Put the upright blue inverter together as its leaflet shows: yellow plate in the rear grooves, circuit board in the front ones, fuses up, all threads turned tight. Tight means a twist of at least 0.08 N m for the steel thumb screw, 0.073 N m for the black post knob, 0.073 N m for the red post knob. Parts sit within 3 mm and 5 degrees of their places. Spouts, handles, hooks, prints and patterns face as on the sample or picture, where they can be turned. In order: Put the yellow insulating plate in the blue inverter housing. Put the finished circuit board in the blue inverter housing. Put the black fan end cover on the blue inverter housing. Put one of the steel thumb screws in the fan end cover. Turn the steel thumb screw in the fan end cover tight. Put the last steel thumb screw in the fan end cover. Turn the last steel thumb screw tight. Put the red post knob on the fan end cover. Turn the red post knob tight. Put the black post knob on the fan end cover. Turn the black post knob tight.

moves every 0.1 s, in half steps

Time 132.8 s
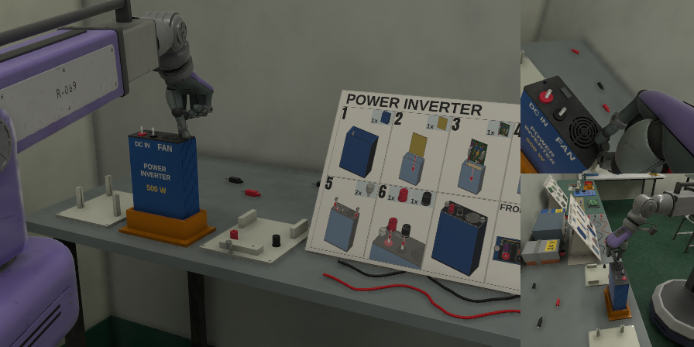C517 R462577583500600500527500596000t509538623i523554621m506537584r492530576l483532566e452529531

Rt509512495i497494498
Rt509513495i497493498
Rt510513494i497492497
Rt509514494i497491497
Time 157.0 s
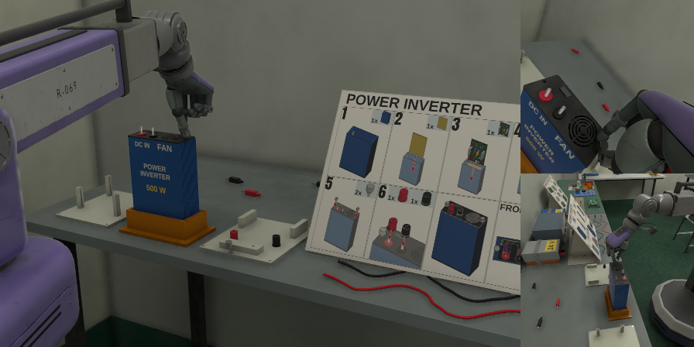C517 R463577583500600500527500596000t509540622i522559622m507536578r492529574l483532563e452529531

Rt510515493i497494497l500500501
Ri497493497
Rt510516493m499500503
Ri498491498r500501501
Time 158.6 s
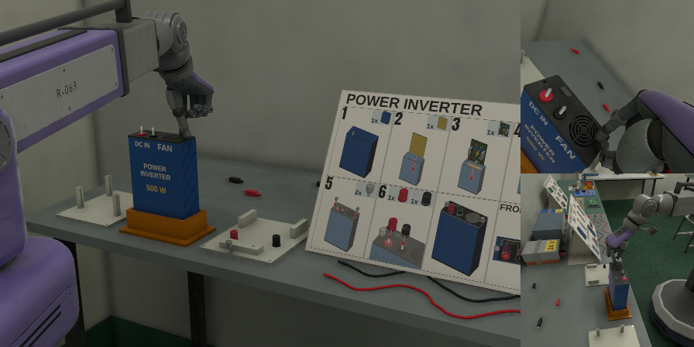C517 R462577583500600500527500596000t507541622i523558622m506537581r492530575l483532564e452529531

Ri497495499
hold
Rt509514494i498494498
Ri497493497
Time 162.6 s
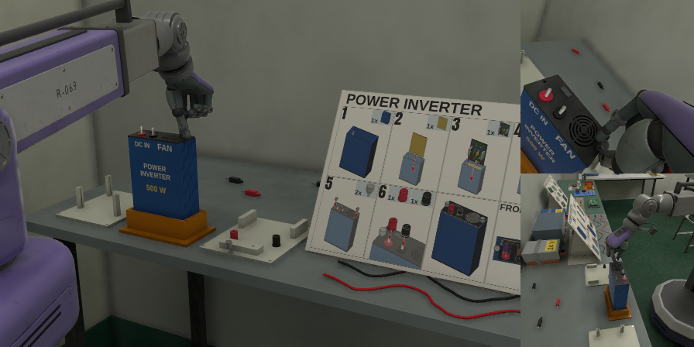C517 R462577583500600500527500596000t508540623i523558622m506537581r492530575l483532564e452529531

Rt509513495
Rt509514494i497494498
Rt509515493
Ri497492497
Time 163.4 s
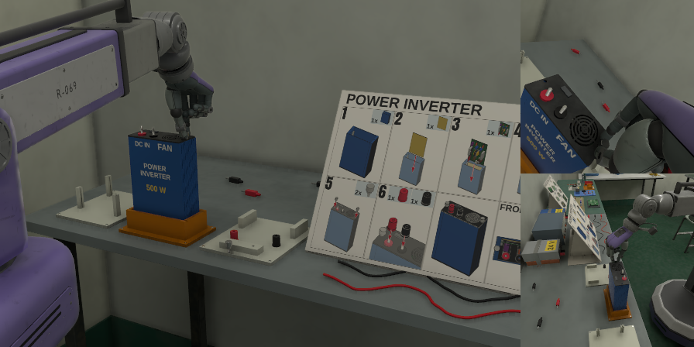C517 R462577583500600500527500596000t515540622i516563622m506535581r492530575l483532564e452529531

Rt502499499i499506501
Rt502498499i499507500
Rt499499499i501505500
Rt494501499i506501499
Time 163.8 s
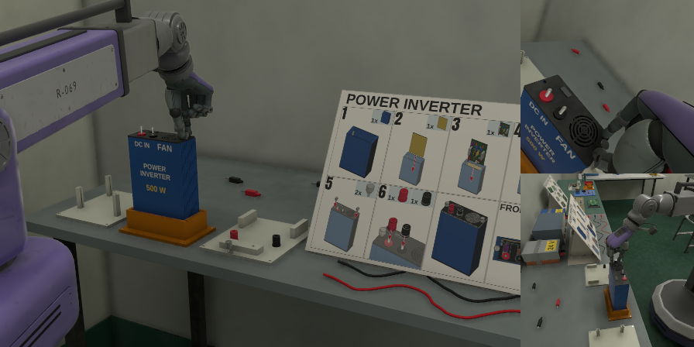C517 R462577583500600500527500596000t515537621i516569623m506535581r492530575l483532564e452529531

Rt489504499i510497499
Rt489507499i510495499
Rt494508499i505494500
Rt502511498i499492499
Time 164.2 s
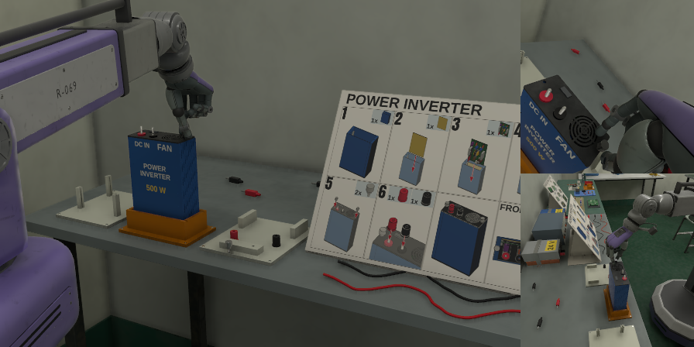C517 R462577583500600500527500596000t505540622i527564622m506536581r492530575l483532564e452529531

Rt508515496i496488498
Rt510517495i496488497
Rt510513497i497495499
Rt510513496
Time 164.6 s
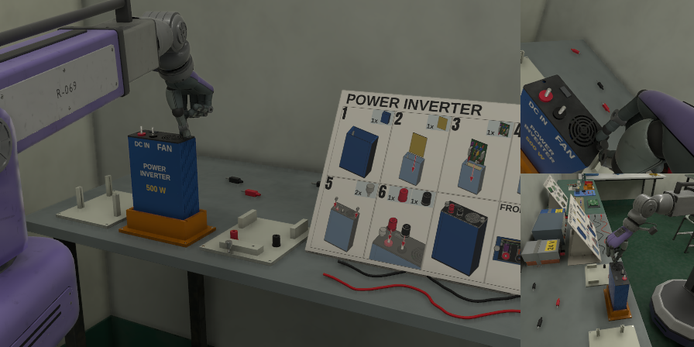C517 R462577583500600500527500596000t508541622i523559622m506537581r492530575l483532564e452529531

Ri497495498
Rt509514494i497493498
Rt509515493i497492497
Rt509516492i497491497
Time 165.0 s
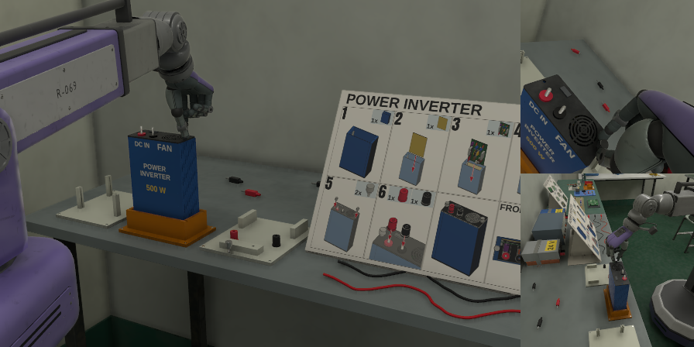C517 R462577583500600500527500596000t512540622i519561622m506536581r492530575l483532564e452529531

hold
Ri499490497
hold
Rt503501499i498505501
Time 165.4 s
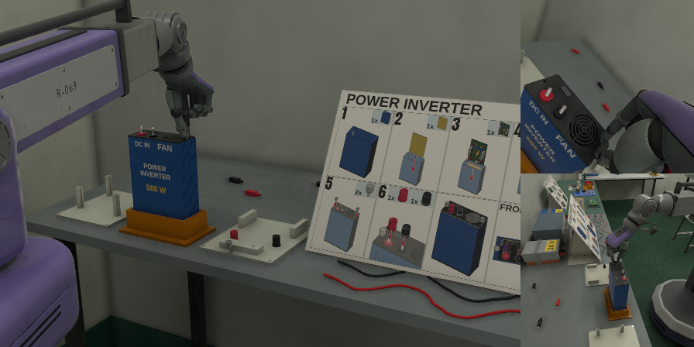C517 R462577583500600500527500596000t514540622i516563622m506536581r492530575l483532564e452529531

Rt502498499i498507501
Ri499507500
Rt496499499i504503500
Rt491503499i509499499
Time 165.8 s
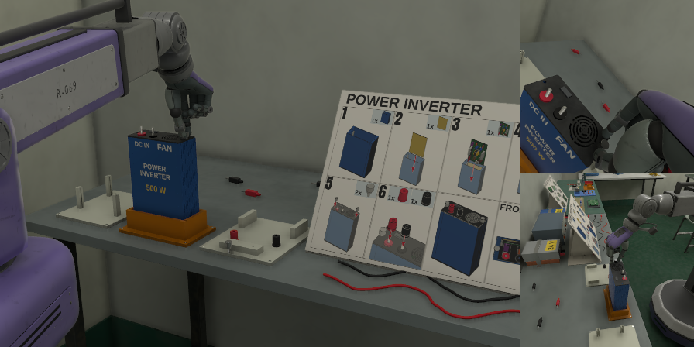C517 R462577583500600500527500596000t513537621i518569623m506535581r492530575l483532564e452529531

Rt489506499i511496499
Rt492508499i507495499
Rt499509499i502493500
Rt506513497i497490498
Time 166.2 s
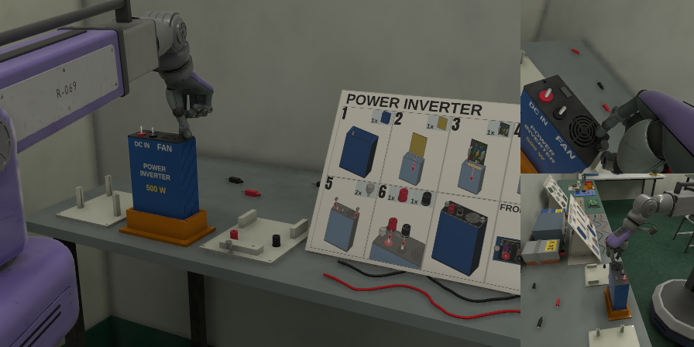C517 R462577583500600500527500596000t505540622i526562622m506537581r492530575l483532564e452529531

Rt510517495i495487497
Rt510513496i496493498
Rt509513496
Rt509513495
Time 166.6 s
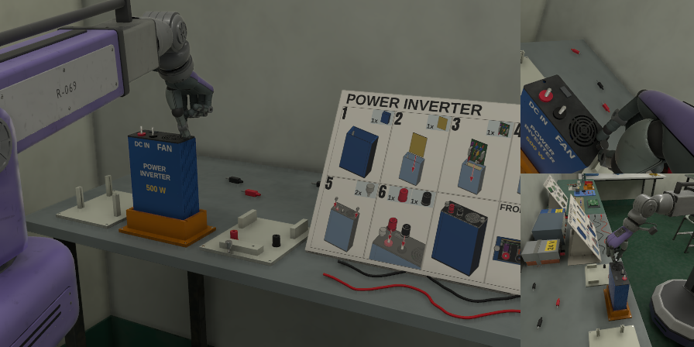C517 R462577583500600500527500596000t509540623i522559622m506537581r492530575l483532564e452529531

Rt509514494i497494498
Rt509515493
Rt509515493i497492497
Ri497491497
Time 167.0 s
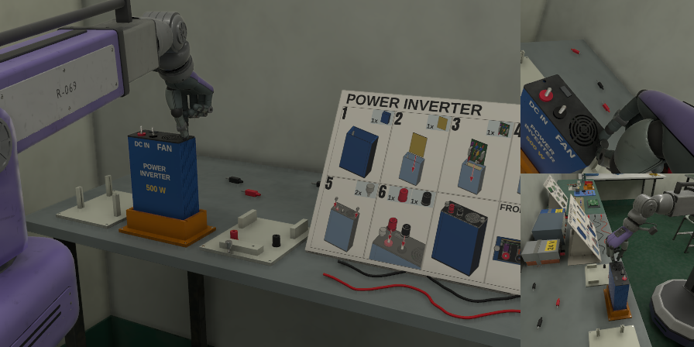C517 R462577583500600500527500596000t512540622i519562622m506536580r492530575l483532564e452529531

Rt508516492i498490497
hold
Rt502502499i499503501
Rt501499499i499506501
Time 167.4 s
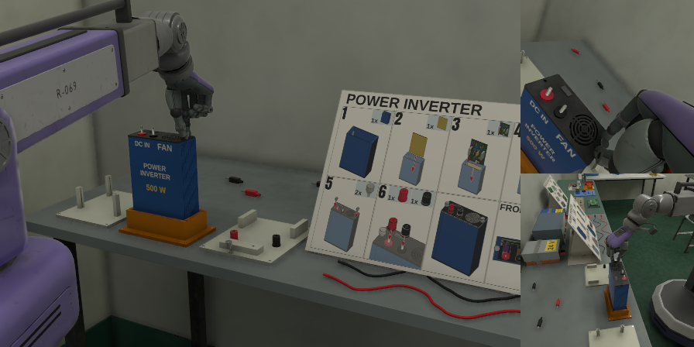C517 R462577583500600500527500596000t515540622i515565622m506535581r492530575l483532564e452529531

Rt501498499i499506500
Rt498499499i502504500
Rt493501499i507501499
Rt489505500i510497500
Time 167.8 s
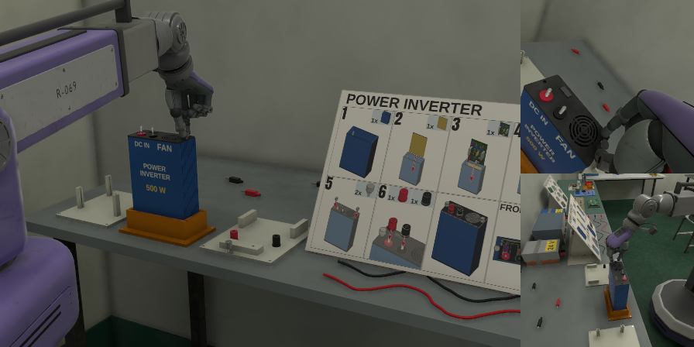C517 R462577583500600500527500596000t511538621i520569622m506535581r492530575l483532564e452529531

Rt490507500i510495500
Rt496508499i504494500
Rt503512497i498491498
Rt508516495i495488497
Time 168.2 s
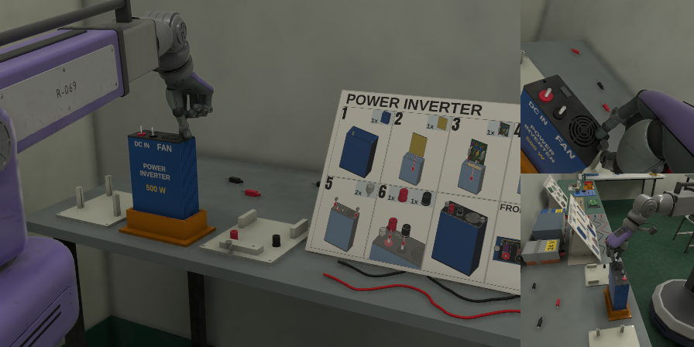C517 R462577583500600500527500596000t506541622i525560621m506537581r492530575l483532564e452529531

Rt511514496i496492498
hold
Ri498495499
Rt508514494i497494498
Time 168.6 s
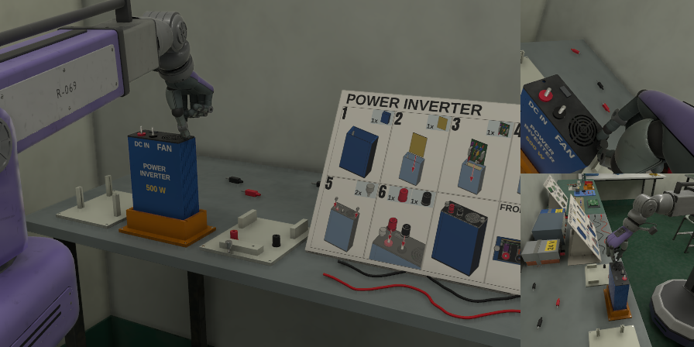C517 R462577583500600500527500596000t510541623i522560622m506537581r492530575l483532564e452529531

Rt509514494i497493498
Rt509515493i497492497
hold
Rt509516492i498490497
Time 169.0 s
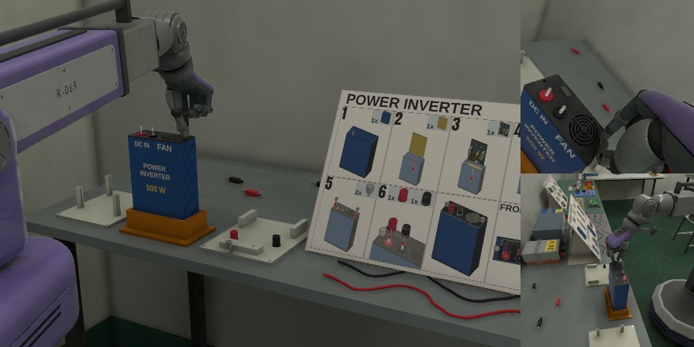C517 R462577583500600500527500596000t512540622i518562622m506536581r492530575l483532564e452529531

hold
Rt504502499i498503501
Rt503500499i498505501
Rt503498499i498507500
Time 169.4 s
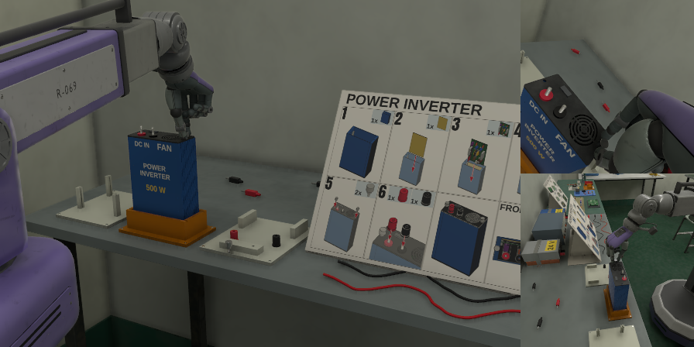C517 R462577583500600500527500596000t515538622i515566623m506535581r492530575l483532564e452529531

Rt500499499i500505500
Rt495500499i505502500
Rt491503499i510498499
Rt489506499i510496499
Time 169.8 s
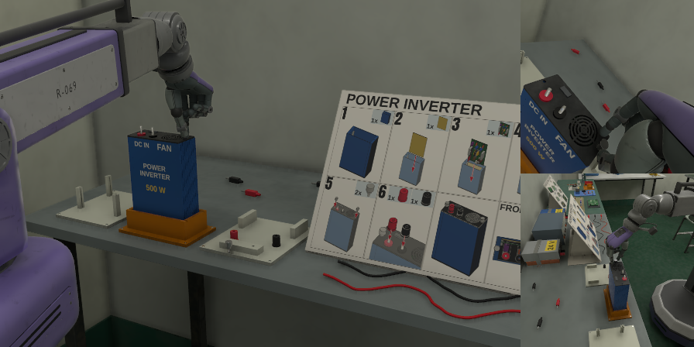C517 R462577583500600500527500596000t508538621i523568622m506535581r492530575l483532564e452529531

Rt493507499i506494499
Rt500510499i500493499
Rt507514497i496489498
Rt510517496i496488498
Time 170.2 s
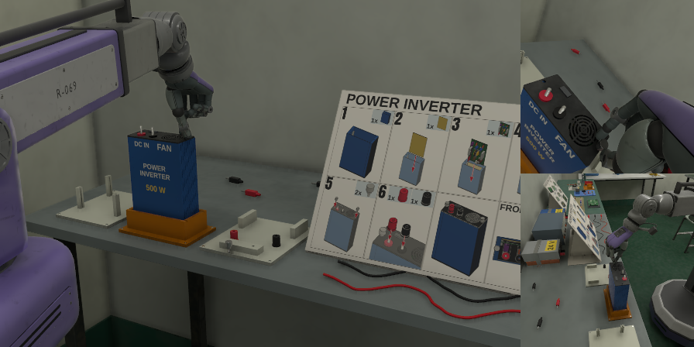C517 R462577583500600500527500596000t507541622i524559621m506537581r492530575l483532564e452529531

Rt510513496i497494499
hold
Rt509513495i497494498
Rt509513494
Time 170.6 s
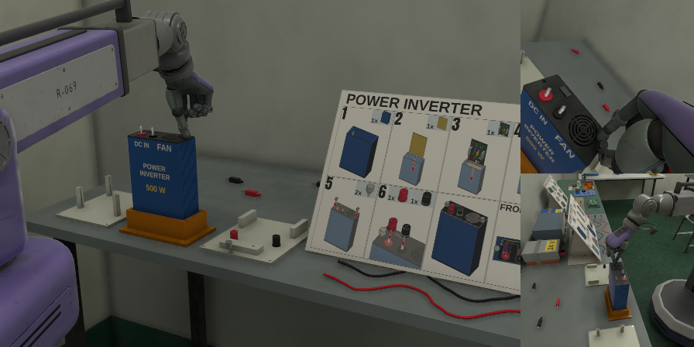C517 R462577583500600500527500596000t509541622i522560622m506537581r492530575l483532564e452529531

Rt510514493i497493497
Ri497492497
Rt510515493i497491497
hold
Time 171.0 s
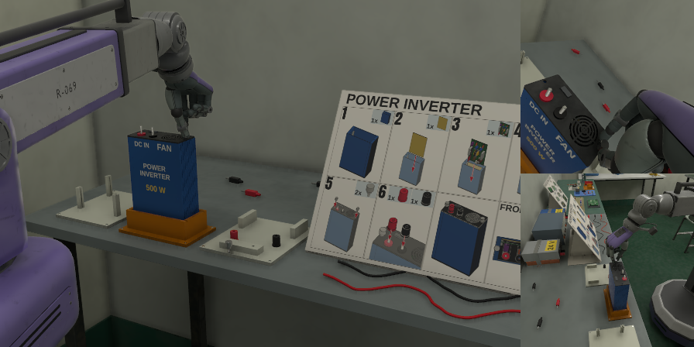C517 R462577583500600500527500596000t510540621i518561622m506536580r492530575l483532564e452529531

Rt510516493
Rt507501499i498505501
Rt507498499i498508501
Rt505498499i498507500
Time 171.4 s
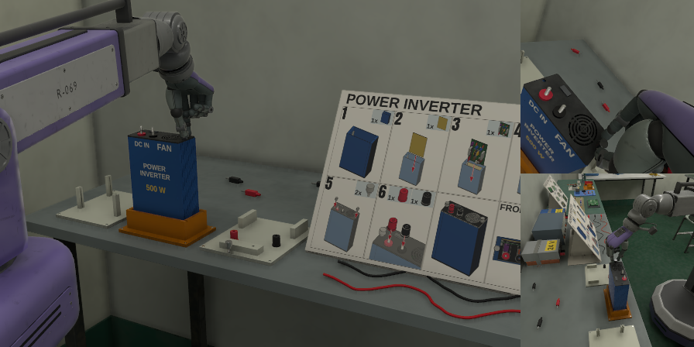C517 R463577583500600500527500596000t515538621i516567623m506535581r492530575l483532564e452529531

Rt499499499i503504500
Rt492502500i507500500
Rt489505500i510497500
Rt491507500i509495500
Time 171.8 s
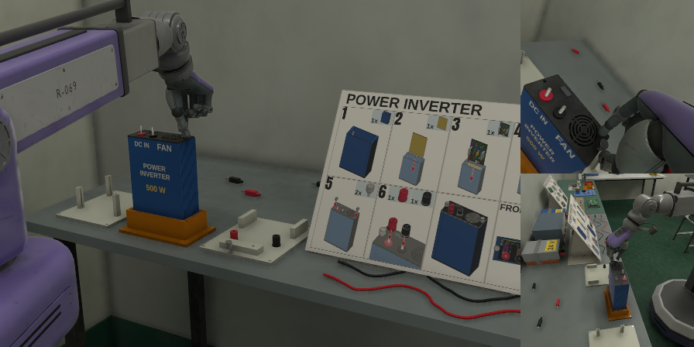C517 R462577583500600500527500596000t506539621i524567622m506536581r492530575l483532564e452529531

Rt497508499i503493499
Rt505513497i498490498
Rt509517495i495488497
Rt511513497i496493499
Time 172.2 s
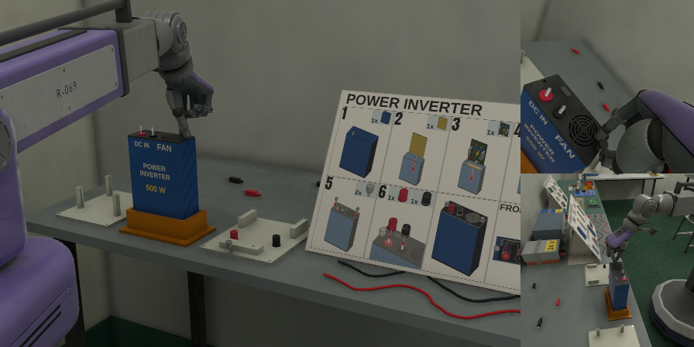C517 R462577583500600500527500596000t508541622i524558621m506537581r492530575l483532564e452529531

Rt509513496
Rt509513495i497495498
Rt509514494i497494498
Ri497493497
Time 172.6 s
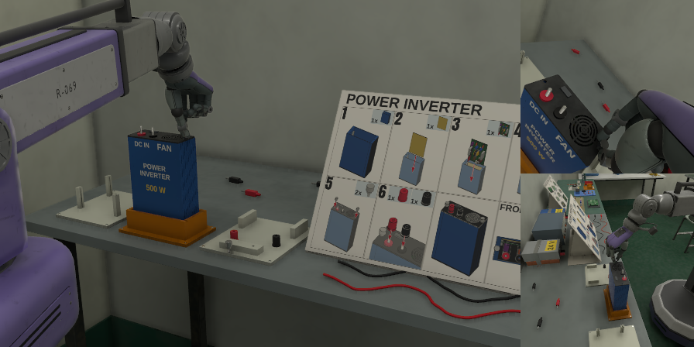C517 R462577583500600500527500596000t509541622i521560622m506537580r492530575l483532564e452529531

Rt510515493i497492497
hold
Rt510516493i497491498
Rt510516493
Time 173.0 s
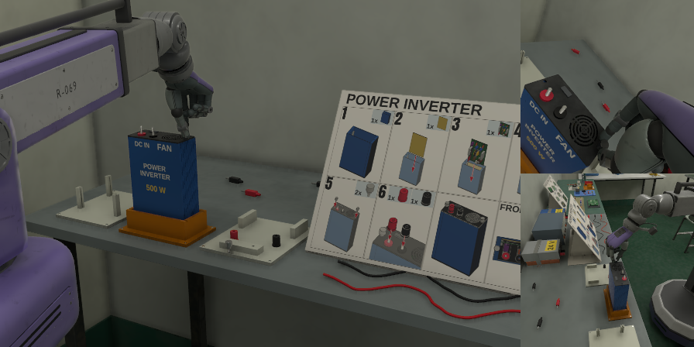C517 R462577583500600500527500596000t510540622i517562622m506536580r492530575l483532564e452529531

Rt507515494
Rt506508496i500497499
Rt505500498i499505500
Rt505497499i499508500
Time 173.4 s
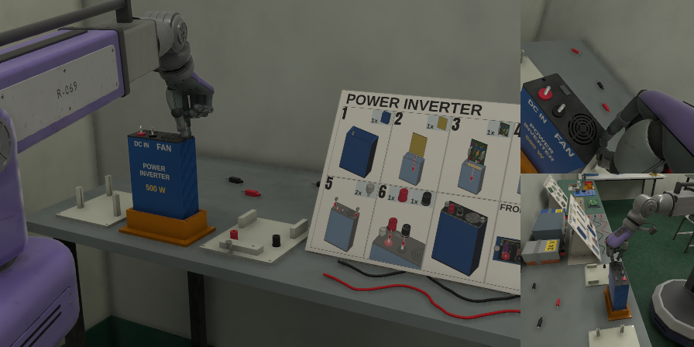C517 R463577583500600500527500596000t513539621i515565622m506536581r492530575l483532564e452529531

hold
Rt502499500
Ri500502500
Rt500501500i501501500
Rt500499500i500499500m500500501l500500501
Rt500496501i500495501m500501502r499501502l500500504
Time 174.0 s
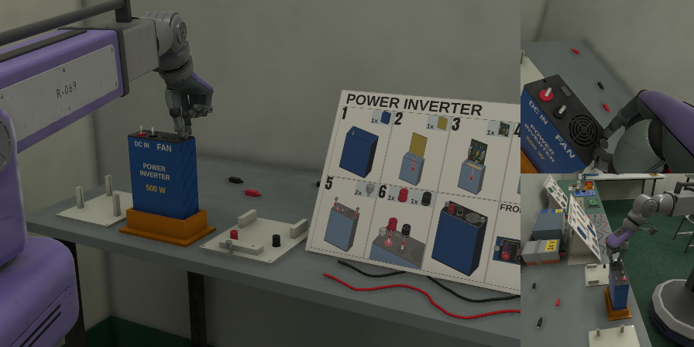C517 R462577583500600500527500596001t516537621i516570622m506535581r492530575l483532565e452529531

Rt499494501i500495500m500501503r499501503l499501506
Ri500493500l499500502
Rt500492500i500504500m500500502l500501502
R500498500t500493500m500500502l500500502
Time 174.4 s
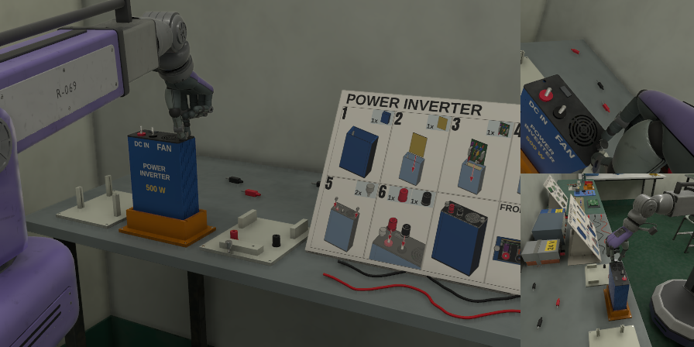C517 R462577583500600500527500596005t515530622i515565623m506536584r491531578l482532569e452529531

R500498502i500506500m500500503
Rt500497500
hold
R500498498
hold
Rt500501500i500496499
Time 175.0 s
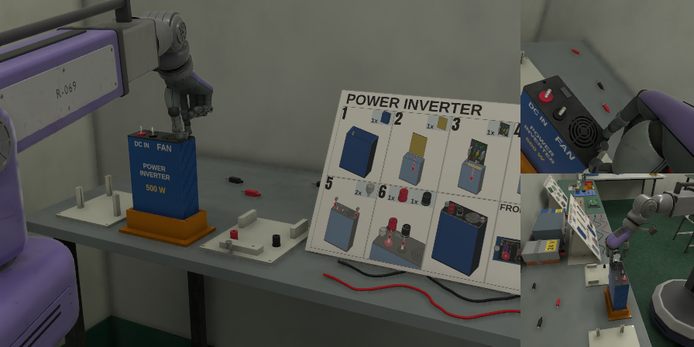C517 R462577584500600500527500596013t515525622i515570623m506536587r491531578l482532570e451529532

Rt500505500i500492499
Ri500495499
Rt500504500i500499500
Rt500504500
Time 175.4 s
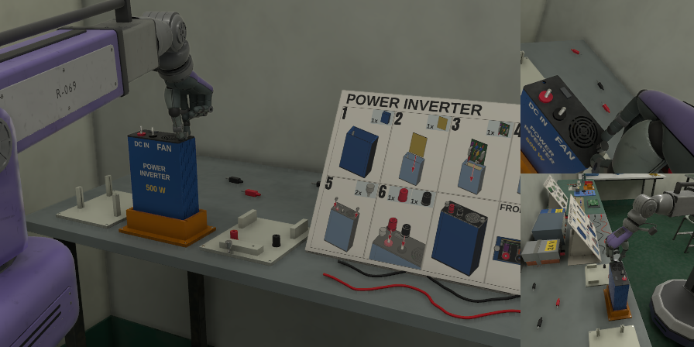C517 R462577584500600500527500596006t515530622i515565622m506536587r491531578l482532570e451529532

hold
Rt500504500i500499500
Rt500504500
Rt500504500i500498500
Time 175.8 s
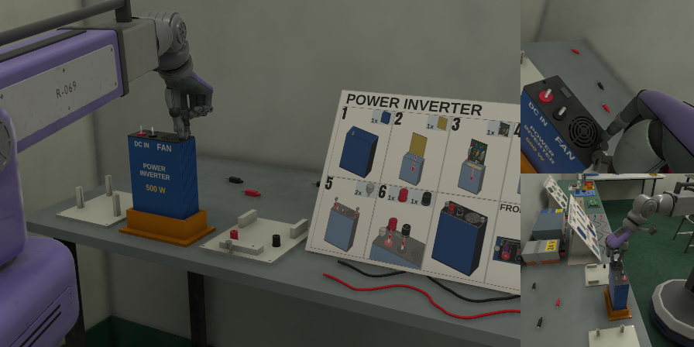C517 R462577584500600500527500596001t515534622i515564622m506536587r491531578l482532570e451529532

Rt500504500i501497499
Rt500503500i501496499
Rt500499500i499500500
Rt500501499i499505501
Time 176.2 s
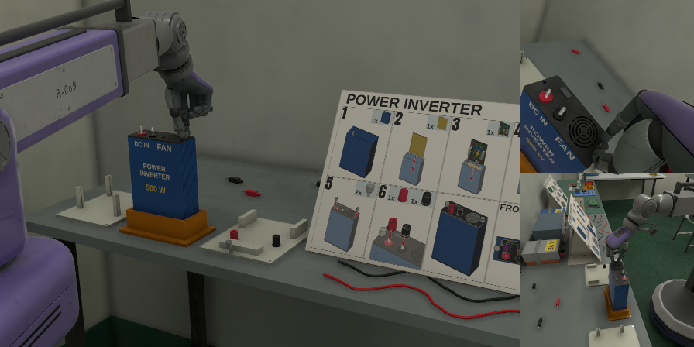C517 R462577583500600500527500596000t515535622i516563622m506536587r491531578l482532570e451529532

Rt500506498i500499500m500499498r500499497l501500499
Rt501508497i501496499m501498496r500499496l501499496
Rt501509497i501494499m501498496r500499496l502499496
Rm500498496r500499496l502499496
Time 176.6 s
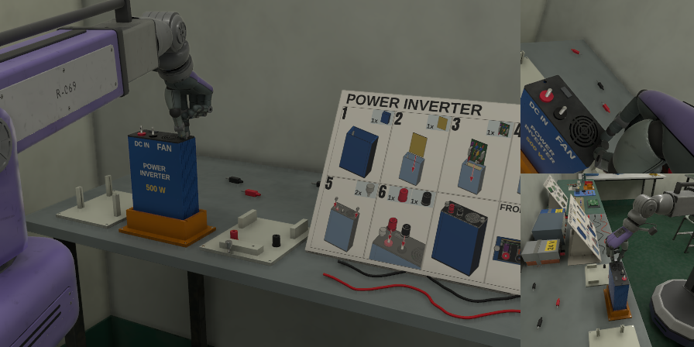C517 R462577583500600500527500596000t515538621i516562622m507534583r491530575l483531566e451529532

Ri500495499m500498496r500499496l501500496
Rt501508498m500498496r500499496l501499496
Rt501510497i501493498m500499496r500499496l501499496
Rm500499496r500499496l501500496
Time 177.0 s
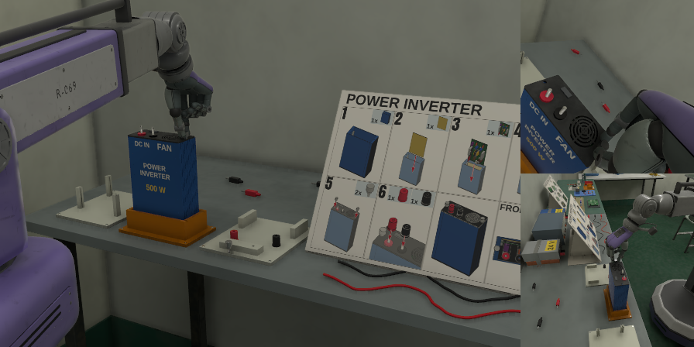C517 R462577583500600500527500596000t516538621i516562622m507533579r492529571l484530561e451529532

Rm500499496r500499496
Ri501493499m500499496r500499496
Rm500499496r500500496l500500498
Rt501511496i501492498m500499496r500500496
Rm500500497
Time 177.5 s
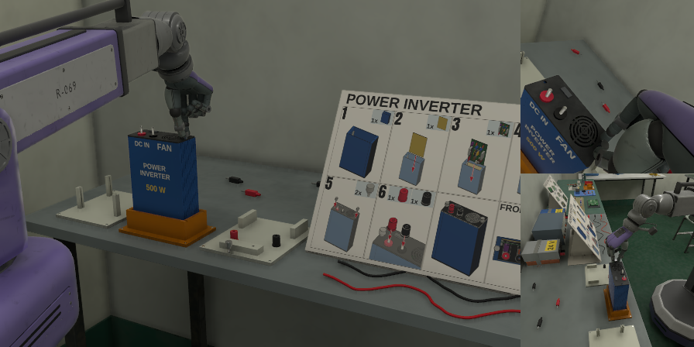C517 R462577583500600500527500596000t516538621i516562622m507532574r492528566l484530557e451529532

Rt501512496i501492498m500500497r500500497
hold
Rm500501498
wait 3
Rt501508497m500500502r500500502l500500501
Rt500497500i500503500m500500503r500500503l500500503
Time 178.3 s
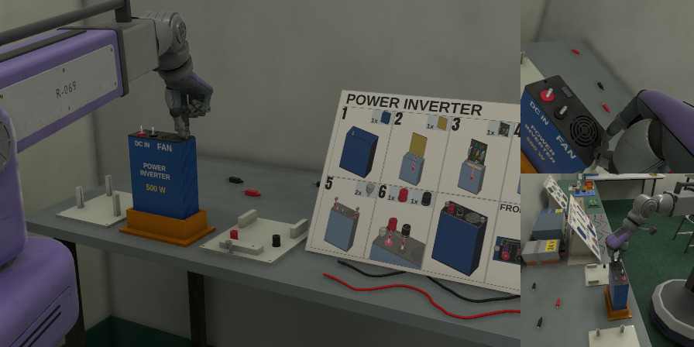C517 R462577583500600500527500596000t515539622i516562622m507533571r492528565l483530556e451529532

Rt499495500i501505500m500501504r500501504
Rt496497500i504504500m500501504r500501504l500500503
Rt492501500i508500500m500501504l500500503
Rt489505500i509496500r500500503l500500503
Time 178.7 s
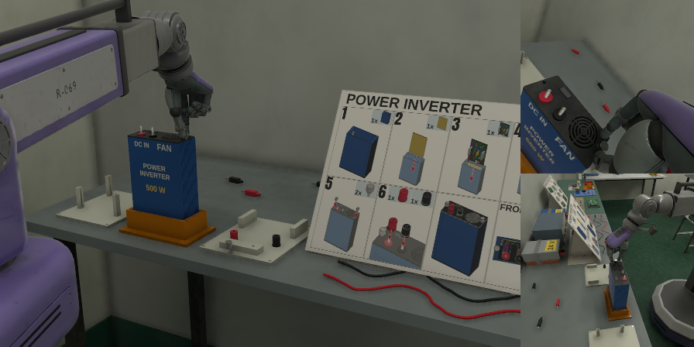C517 R462577584500600500527500596000t511535622i520566622m507534576r492529570l483530560e451529532

Rt492506500i507494500m500501502
Rt499508499i502493499m500500502r500500502l500501502
Rt506512498i497490498m500500502
Rt510515496i495488497r500501501
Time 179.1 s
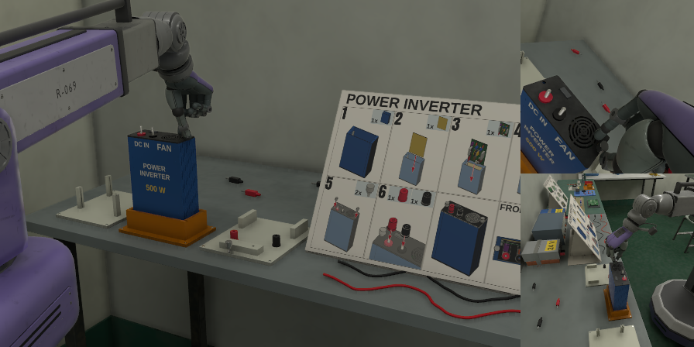C517 R462577584500600500527500596000t506539623i525557621m507535577r492529573l483531563e451529532

Rt511512497i496493498r500501501l500500501
Rm500499502
Rt510512496
Rt510513495i497493498r500500501
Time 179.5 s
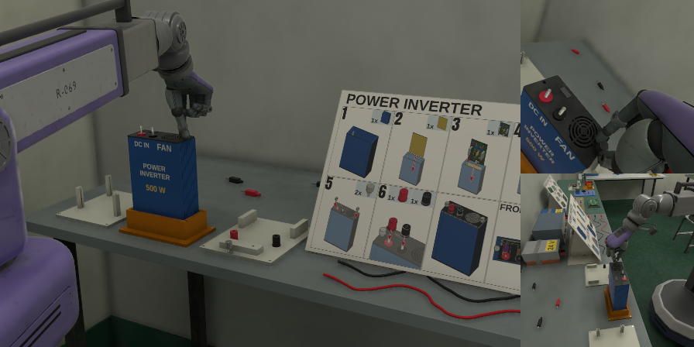C517 R462577583500600500527500596000t508539623i523557621m507536578r492530574l483531563e452529532

Rm499499503l500500501
Rt511514494i497492497
Ri497491497
hold
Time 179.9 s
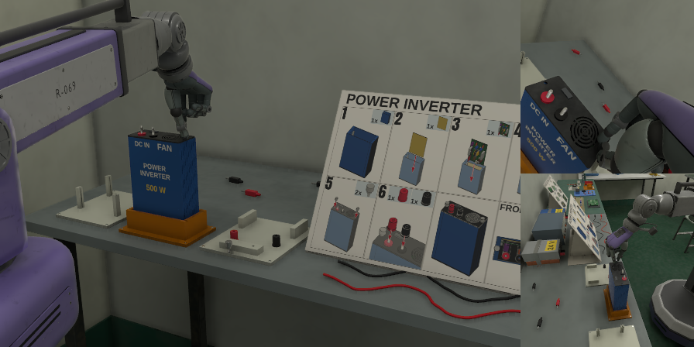C517 R462577584500600500527500596000t510538622i519558622m506535579r492530575l483531564e451529532

Rt510515494
Rt506501499i498504500
Rt506498499i498507500
Rt503496499i498508500
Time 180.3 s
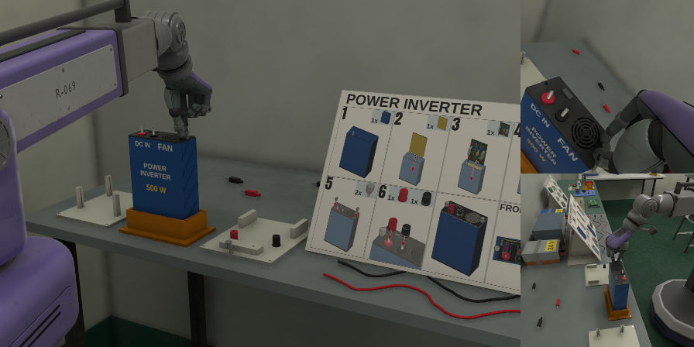C517 R462577584500600500527500596000t516537622i516562622m506535580r492530575l483531564e451529532

Rt498498499i501505500
Rt493500500i506501501
Rt489504500i510497500
Rt489506500i510495500
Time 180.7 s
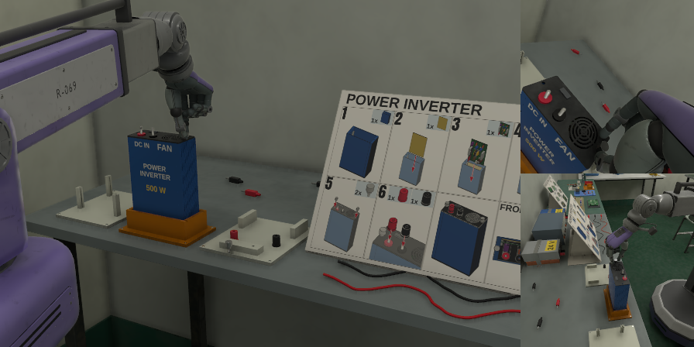C517 R462577583500600500527500596000t510536622i522565622m506535581r492530575l483531564e452529532

Rt495507499i505494499
Rt503510499i499491499
Rt509515497i495488498
Rt510516496i495488497
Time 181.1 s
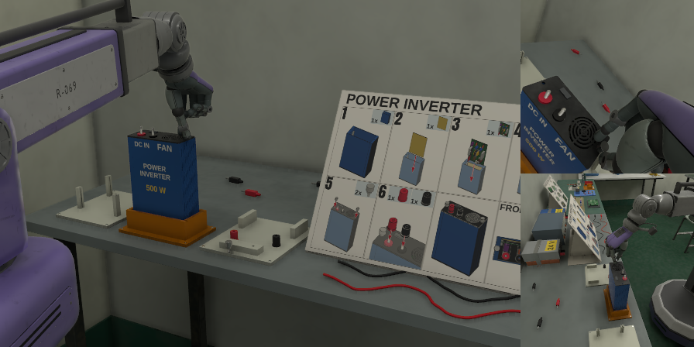C517 R462577583500600500527500596000t507539623i525555621m506536581r492530575l483531564e452529532

Rt510512497i497495498
Rt510512496i497495498
Ri497495498
Rt510513495i497494498
